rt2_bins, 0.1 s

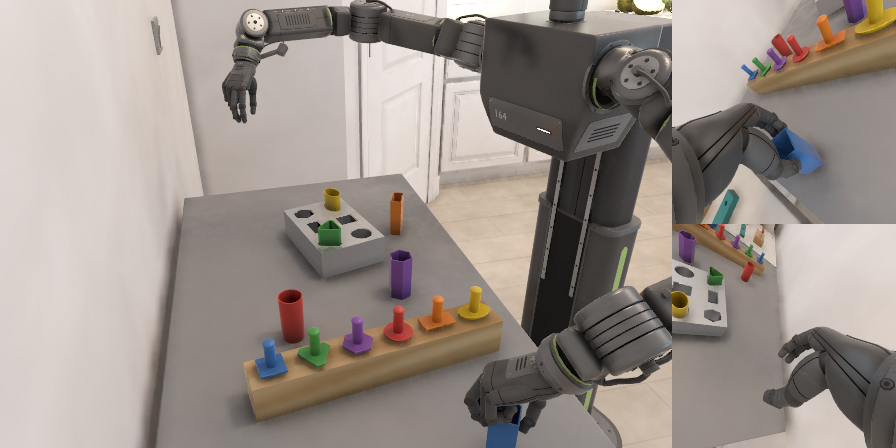R 541 -451 239, 0 0 -100, 70 72 0, 48, tips 13 9 105, 20 70 106, 5 70 105, -8 34 55, -18 33 50. L 521 419 75, 0 0 -100, -64 76 0, 31, tips 13 -17 105, 20 -60 105, 6 -60 105, -8 -34 55, -18 -33 49. Base. Camera 900 760 610, -38 -79 -47, -89 45 -4

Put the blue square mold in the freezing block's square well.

0 128 128 128 128 128 128 102 128 128 128 128 128 128 128 128 128 128 128 128 128 128 128 128 121 143 128 128 132 207 128 128 128 128 128 128 128 128 128 128 128 127 129 128 127 128 128 128
